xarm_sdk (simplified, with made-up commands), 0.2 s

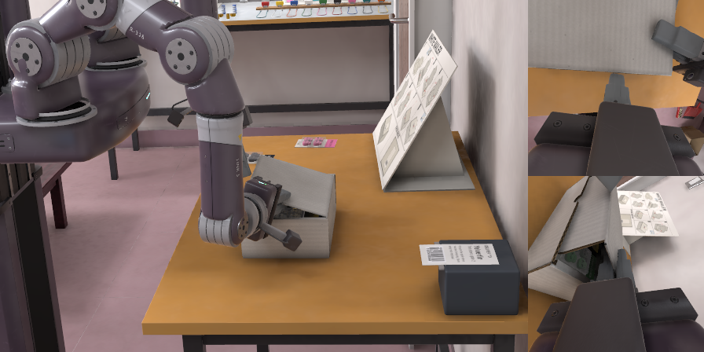R 411 -85 101, 32 93 -17, 31 7 95, 8. L 336 -14 129, 28 -20 -94, -11 -98 18, 0. Base. Camera 550 -1542 652, -11 94 -33, 99 9 -5
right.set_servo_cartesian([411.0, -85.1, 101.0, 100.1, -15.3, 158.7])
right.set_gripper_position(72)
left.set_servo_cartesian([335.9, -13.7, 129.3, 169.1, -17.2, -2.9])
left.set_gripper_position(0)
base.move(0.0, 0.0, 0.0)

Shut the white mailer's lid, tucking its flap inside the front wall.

right.set_servo_cartesian([410.0, -84.7, 101.0, 100.2, -14.7, 158.9])
right.set_gripper_position(43)
left.set_servo_cartesian([355.1, -14.4, 151.6, 169.4, -18.1, -3.0])
